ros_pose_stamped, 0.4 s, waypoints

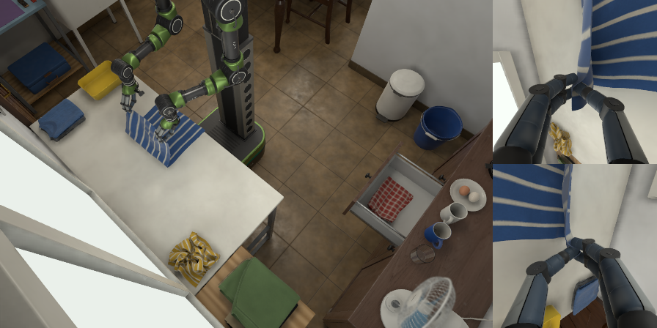R 476 -156 400, 59 19 -79, 75 24 62, 0, tips 0 -3 144, 12 3 147, -12 4 148. L 478 106 400, 60 -13 -79, -77 17 -62, 0, tips 0 5 145, 12 -4 148, -12 -2 147. Base. Camera 753 989 1827, -29 -31 -91, -68 73 -3
right_pose: {position: {x: 0.4761, y: -0.1560, z: 0.3998}, orientation: {x: 0.557, y: 0.764, z: 0.264, w: 0.191}}
right_gripper: {position: 0.0000}
right_thumb: {thumb_x: 0.0000, thumb_y: -0.0028, thumb_z: 0.1443}
right_index: {index_x: 0.0115, index_y: 0.0026, index_z: 0.1473}
right_middle: {middle_x: -0.0115, middle_y: 0.0036, middle_z: 0.1476}
left_pose: {position: {x: 0.4776, y: 0.1056, z: 0.3998}, orientation: {x: -0.593, y: 0.736, z: -0.256, w: 0.205}}
left_gripper: {position: 0.0000}
left_thumb: {thumb_x: 0.0000, thumb_y: 0.0052, thumb_z: 0.1455}
left_index: {index_x: 0.0115, index_y: -0.0044, index_z: 0.1481}
left_middle: {middle_x: -0.0115, middle_y: -0.0020, middle_z: 0.1466}
base: {forward: 0.0000, left: 0.0000, turn_left: 0.000}

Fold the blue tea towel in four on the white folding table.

right_pose: {position: {x: 0.4074, y: -0.1581, z: 0.3794}, orientation: {x: 0.552, y: 0.760, z: 0.279, w: 0.201}}
right_gripper: {position: 0.0005}
right_thumb: {thumb_x: 0.0000, thumb_y: 0.0225, thumb_z: 0.1283}
right_index: {index_x: 0.0115, index_y: -0.0191, index_z: 0.1347}
right_middle: {middle_x: -0.0115, middle_y: -0.0198, middle_z: 0.1346}
left_pose: {position: {x: 0.4086, y: 0.1039, z: 0.3793}, orientation: {x: -0.589, y: 0.730, z: -0.272, w: 0.216}}
left_thumb: {thumb_x: 0.0000, thumb_y: -0.0216, thumb_z: 0.1289}
left_index: {index_x: 0.0115, index_y: 0.0198, index_z: 0.1346}
left_middle: {middle_x: -0.0115, middle_y: 0.0188, middle_z: 0.1349}
